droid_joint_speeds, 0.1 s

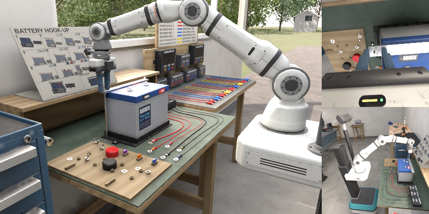R joints -16 50 57 0 73 15, 730 187 227, -1 0 -100, 0 -100 0, 28. Torso joints 467. Base. Camera -48 1008 487, 50 -82 -30, -85 -52 1

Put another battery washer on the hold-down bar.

[-0.08, 0.02, -0.23, 0.00, 0.22, 0.08, 0.75, 0.000, 0.000, 0.000, 0.00]
